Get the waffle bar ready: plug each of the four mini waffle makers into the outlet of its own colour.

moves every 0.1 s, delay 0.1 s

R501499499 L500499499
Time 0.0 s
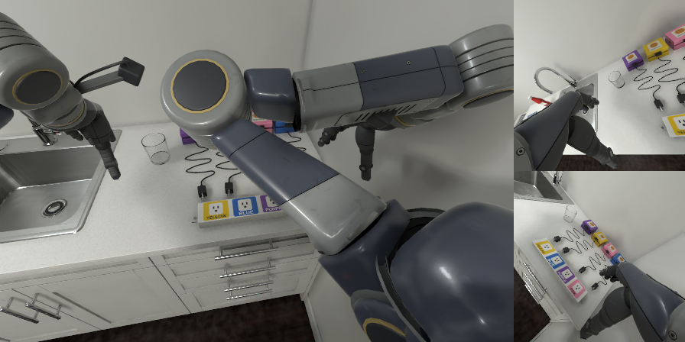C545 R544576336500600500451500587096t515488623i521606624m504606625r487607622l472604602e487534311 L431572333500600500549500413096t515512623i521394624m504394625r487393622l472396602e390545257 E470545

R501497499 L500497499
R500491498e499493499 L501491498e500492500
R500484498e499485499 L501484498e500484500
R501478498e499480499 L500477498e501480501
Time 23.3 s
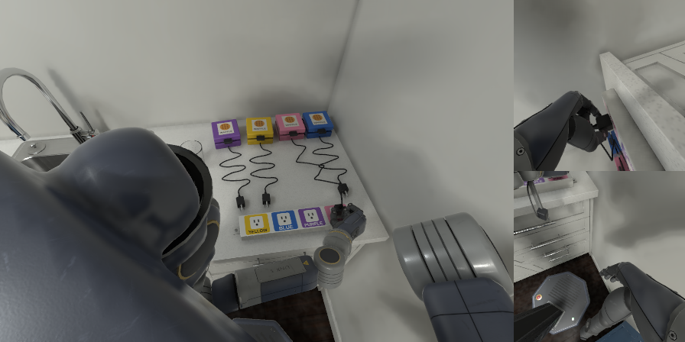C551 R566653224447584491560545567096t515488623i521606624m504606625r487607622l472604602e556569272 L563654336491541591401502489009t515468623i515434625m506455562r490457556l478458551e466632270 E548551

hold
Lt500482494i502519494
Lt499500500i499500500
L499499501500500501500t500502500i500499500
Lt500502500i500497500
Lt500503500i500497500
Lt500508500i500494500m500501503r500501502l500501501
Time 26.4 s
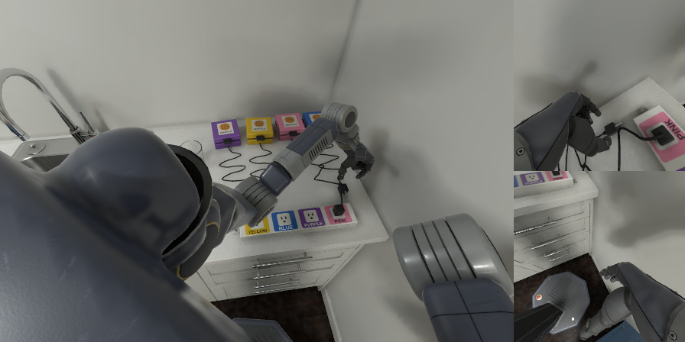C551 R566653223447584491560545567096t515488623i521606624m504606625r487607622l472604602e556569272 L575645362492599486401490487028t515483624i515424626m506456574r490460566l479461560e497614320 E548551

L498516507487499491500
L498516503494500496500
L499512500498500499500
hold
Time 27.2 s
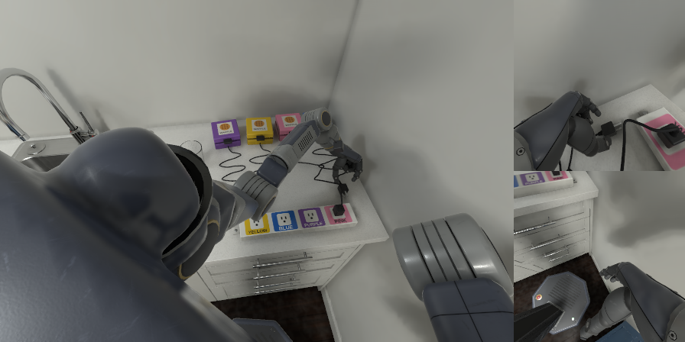C551 R566653223447584491560545567096t515488623i521606624m504606625r487607622l472604602e556569272 L574654365505594466401500486028t515483624i515424626m506456574r490460566l479461560e498613322 E548551

L500513498t500499500i500502500
L500518498t501494499i501507499m500500499l500500499
L500518498t500497500i500505500m499500500l501500500
L500514498t500496499i500505499
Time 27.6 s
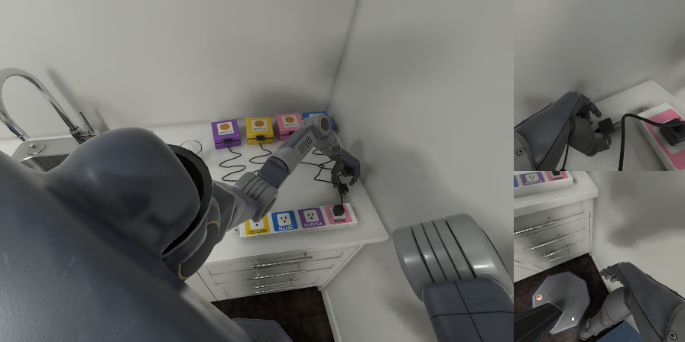C551 R566653223447584491560545567096t515488623i521606624m504606625r487607622l472604602e556569271 L575660365505594466401500486023t515480624i515427625m506456574r490460566l478461559e498613321 E548551

L500509499t500490499i501510498m500500498r500500498l500500498
Lt500499500i500503499m500500501r499500500l500499500
Lt501493499i501508499m500500499r500500498l500500499
Lt500503501i500497501m500500502r500500501l500500501
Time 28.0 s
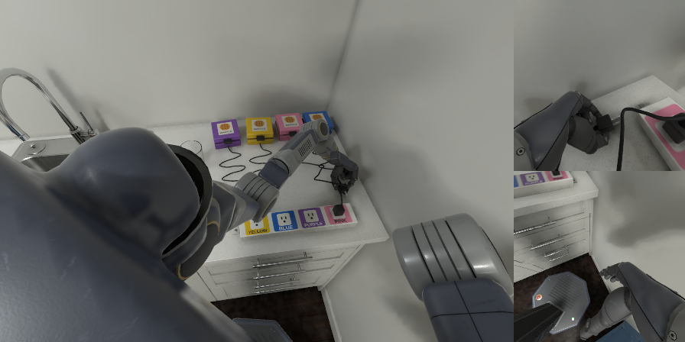C551 R566653223447584491560545567096t515488623i521606624m504606625r487607622l472604602e556569271 L575664365505594466401500486014t515474624i516434624m506457573r490460565l479461559e498613321 E548551

Lt500494499i500505499m500500499r500500499l500500499
Lt501487497i501512497m500500497r500499498l500500498
Lt501480494i502519494r500500497l501500497
Lm500500497r500500497l501499497
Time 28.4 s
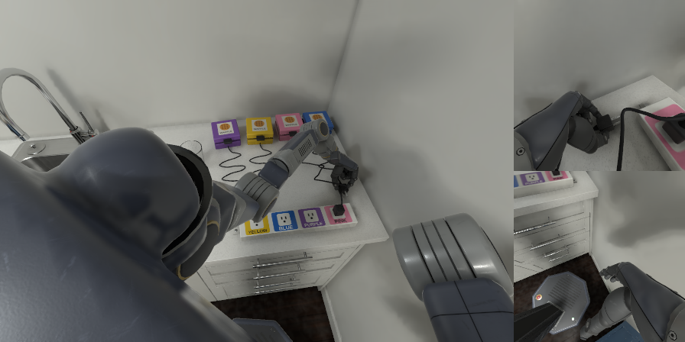C551 R566653223447584491560545567096t515488623i521606624m504606625r487607622l472604602e556569271 L575664365505594466401500486011t515472623i516436624m506457571r490459564l478461557e498613321 E548551

Lt502481495m500500497r500500497
Li503517495m500500497r500500497l501499498
Lm500500497r500500497l500500498
Li503518494m500500497l500500498
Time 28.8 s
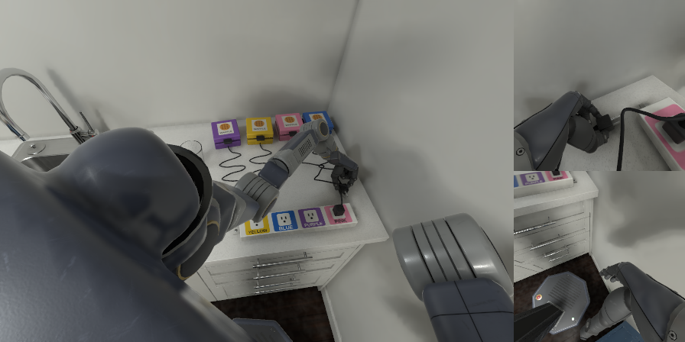C551 R566653223447584491560545567096t515488623i521606624m504606625r487607622l472604602e556569271 L575664365505594466401500486010t515471624i516436625m506456568r490460560l479460554e498613321 E548551

Lm500500497r500499497l500500498
hold
L500500498m500499498l500499498
hold
Lm500499498r499499499
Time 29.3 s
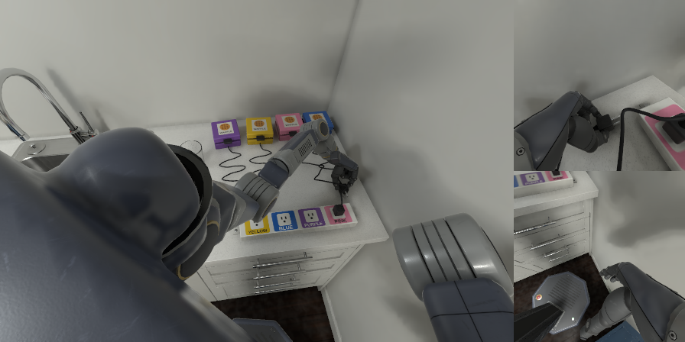C551 R566653223447584491560545567096t515488623i521606624m504606625r487607622l472604602e556569271 L575664365505594466401500486010t515471624i516436625m506456564r490459557l479459552e498613321 E548551

L500499498
hold
hold
L500487498
L500474497502500500500
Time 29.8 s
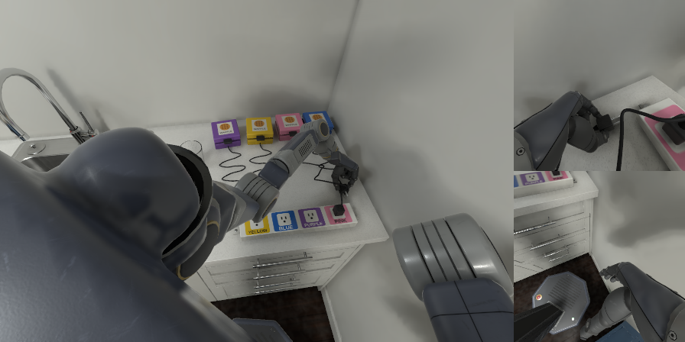C551 R566653223447584491560545567096t515488623i521606624m504606625r487607622l472604602e556569271 L575663364504594466401500486010t515471624i515436625m506455562r490458556l478459551e498613321 E548551

L499469495509497500500
L498469491516493500500
L497470487519492501500
L495470485520492501500
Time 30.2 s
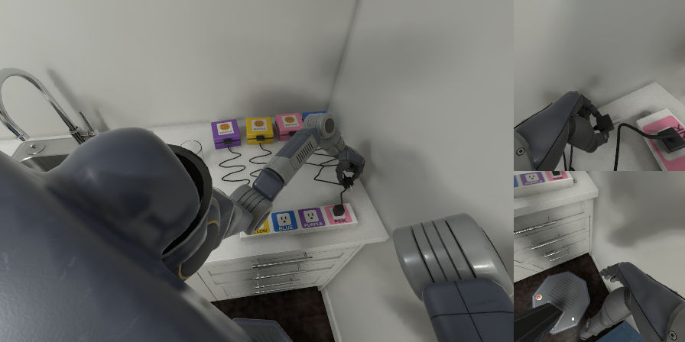C551 R566653223447584491560545567096t515488623i521606624m504606625r487607622l472604602e556569271 L575650363506598483402503480010t515471624i515436625m506455562r490458556l478459551e494618316 E548551

L492471484521492502500
L490474482521492503500
L486477480521493504500
L481480478521494505500
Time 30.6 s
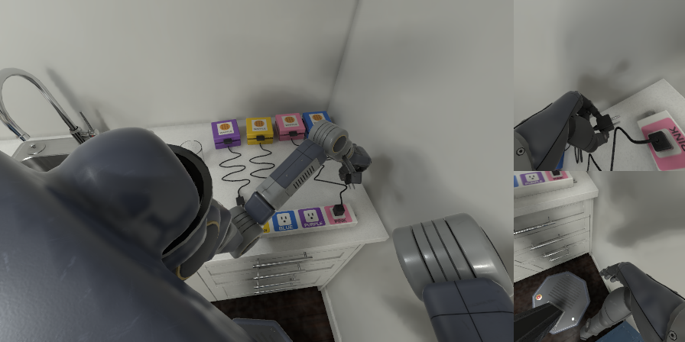C551 R566653223447584491560545567096t515488623i521606624m504606625r487607622l472604602e556569272 L571639357503599515405507469010t515471624i515436625m506455562r490458556l478459551e489625306 E548551

L476484476521496507500
L473487475522497508500
L470491475522499508500
L467496476521500508500
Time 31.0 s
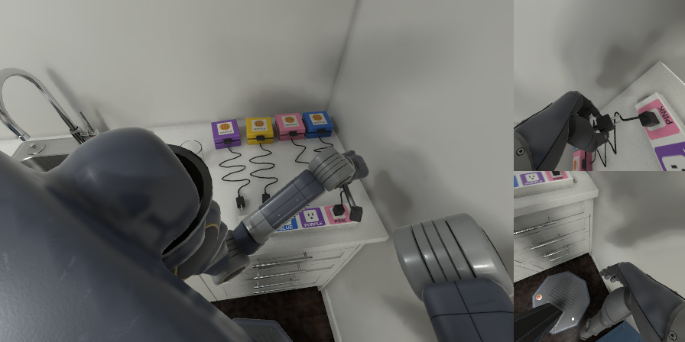C551 R566653223447584491560545567096t515488623i521606624m504606625r487607622l472604602e556569272 L559632348492588546406509466010t515471624i515436625m506455562r490458556l478459551e482631293 E548551

L466501477521502509500
L465504477521504509500
L465506479521505509500
L465509481521505509500
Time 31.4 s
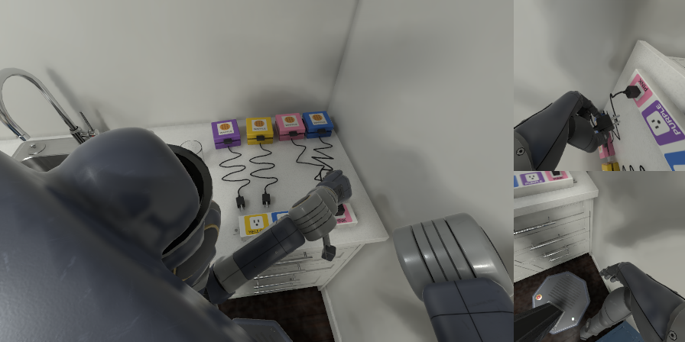C551 R566653224447584491560545567096t515488623i521606624m504606625r487607622l472604602e556569272 L544632339485568572404508473010t515471624i515436625m506455562r490458556l478459551e467632271 E548551

L466512484521506508500t501482494r500499499e458471438
L468515485520507508500
L469519486516507506500
L471524487512506504500e471468472
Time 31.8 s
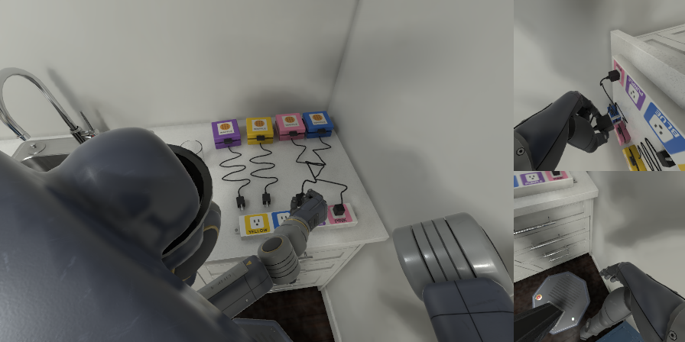C551 R566653224447584491560545567096t515488623i521606624m504606625r487607622l472604602e557569272 L530636334486542590401503484010t515471624i515436625m506455562r490457556l478459551e448620244 E548551

L477524491507503503500e476481492
L487520495e485493503
L494512498e494499504
Le498500501
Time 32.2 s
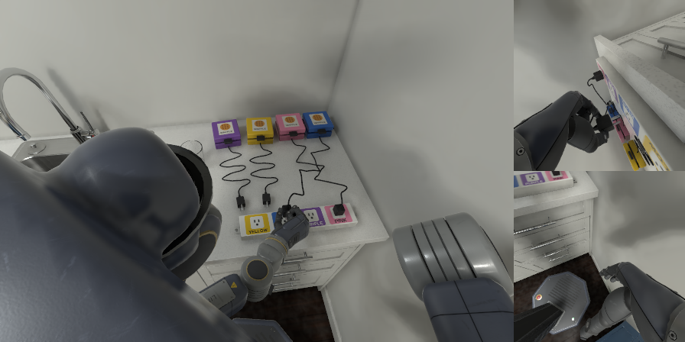C551 R567653224447584491560545567096t515488623i521606624m504606625r487607622l472604602e557569272 L522646331489534593401500488010t515471624i515436625m506455562r490457556l478459551e438611238 E548551

L499500499500500500500
hold
hold
L498503499503500499500
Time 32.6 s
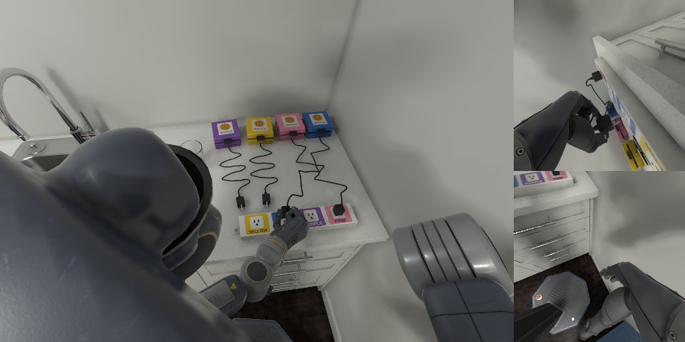C551 R566653224447584491560545567096t515488623i521606624m504606625r487607622l472604602e556569272 L522647331489534593401500488010t515471624i515436625m506455562r490457556l478459551e438611239 E548551

L499506500506500498500e491503513
L500506500505500498500e494503510
L499505499
L499506499
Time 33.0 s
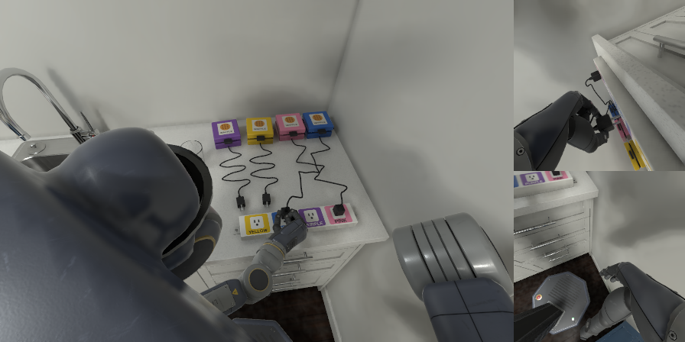C551 R567653224447584491560545567096t515488623i521606624m504606625r487607622l472604602e557569272 L522649331490529595401503489010t515471624i515436625m506455562r490457556l478459551e435612242 E548551

L500506499
L500506499
L499506499
hold
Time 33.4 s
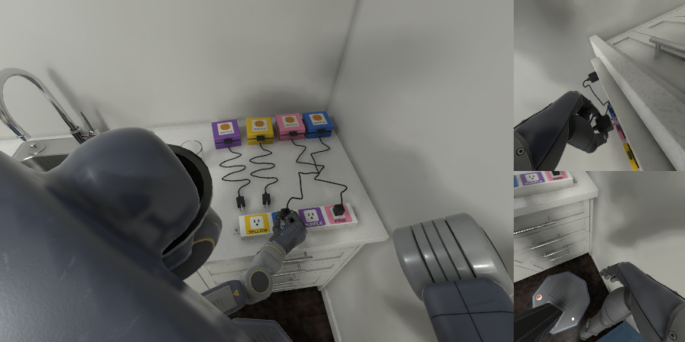C551 R566654224447584491560545567096t515488623i521606624m504606625r487607622l472604602e557569272 L522652331490529595401503489010t513471623i515436625m506455562r490457556l478459551e435613244 E548551

L499502499
hold
hold
Lt505473490i505528488m500500501
L498502499t506468487i506533485
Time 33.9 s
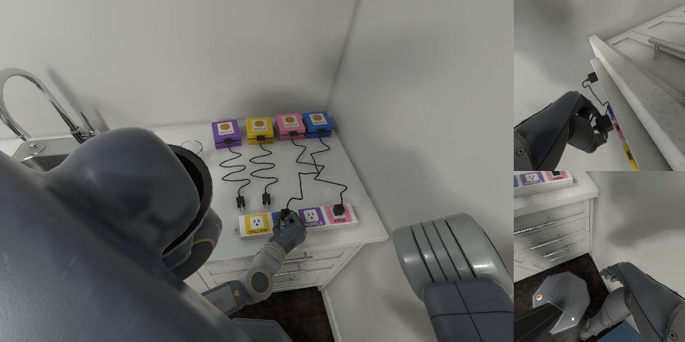C551 R566654224447584491560545567096t515488623i521606624m504606625r487607622l472604602e557569272 L522652331490528595401503489010t513471623i515436625m506455562r490457556l478459551e435613245 E548551

L497505499500500499500t506466485i506535483
L495508499500500497500i506535483
L495509499500500496500t507467486m500500499
L495509499500500496500
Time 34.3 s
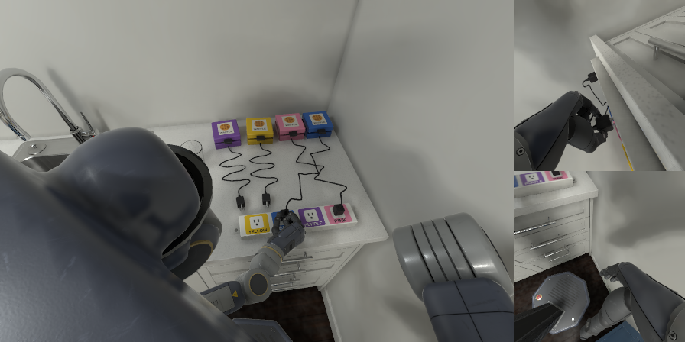C551 R566654224447584491560545567096t515488623i521606624m504606625r487607622l472604602e556569272 L521653331491528596401507489009t513469623i515435625m506455563r490457556l478459551e433613247 E548551

L495511498500500497500
L494512499499500497500
L494514499499500497500
L493516499499500497500t508468486i507536483
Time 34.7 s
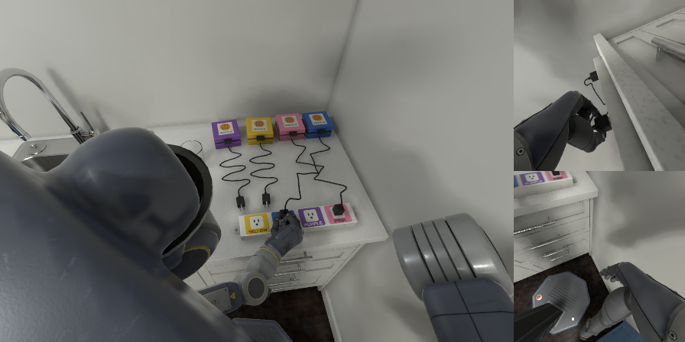C551 R566654224447584491560544567096t515488623i521606624m504606625r487607622l472604602e556569273 L520654331493527596402514489008t510468623i515434625m506455562r490457556l478459551e431614251 E548551

L493516499499500497500
L493516500498500498500
L493513500
L493511500
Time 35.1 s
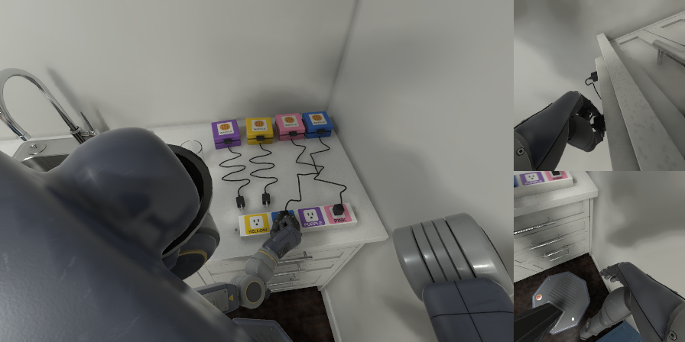C551 R566654224447584491560544567096t515488623i521606624m504606625r487607622l472604602e556569273 L520656331496526596402520490007t508465622i514432626m506455562r490457556l478459551e429614255 E548551

L496505500497499508500
L499499500496499513500
L500496499497499512500
L500495499498500508500
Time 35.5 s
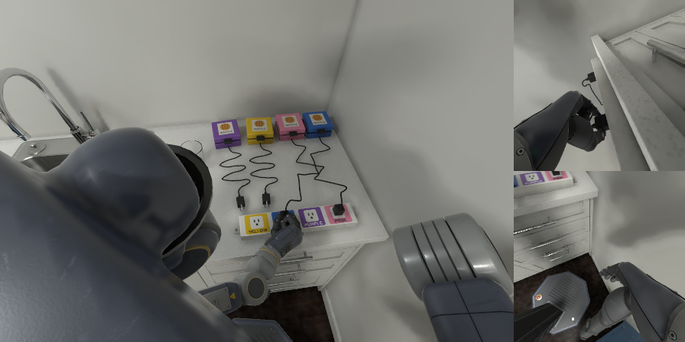C551 R566654224447584491560545567096t515488623i521606624m504606625r487607622l472604602e556569272 L520655331492529595401509489007t512466623i515432626m506455562r490457556l478459551e431613250 E548551

L500496499t505469485
L499497499500500502500
hold
L499498499
